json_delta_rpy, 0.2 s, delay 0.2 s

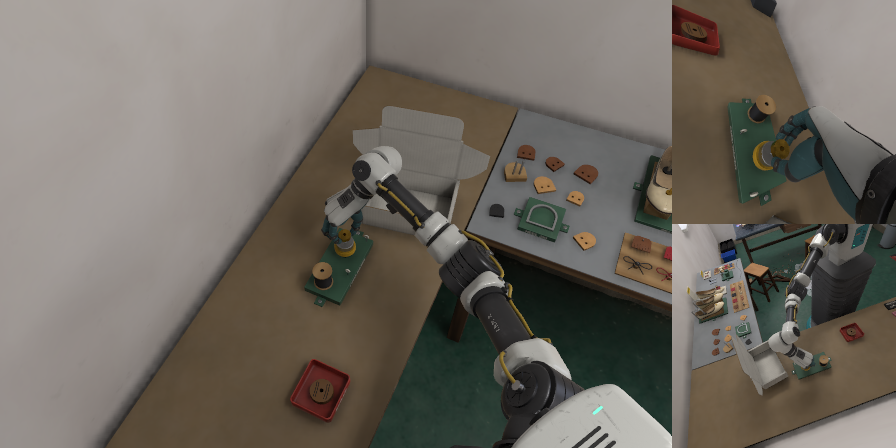R 465 -591 905, 0 0 -100, 76 65 1, 24, tips 15 26 124, 24 66 125, 6 65 125, -10 42 56, -22 42 51. Base. Camera 204 145 2051, 21 -54 -82, -95 -30 -4

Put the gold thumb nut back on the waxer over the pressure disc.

{"arm": {"position": {"x": 0.1, "y": -0.4, "z": -3.2}, "grip": 0.10}}
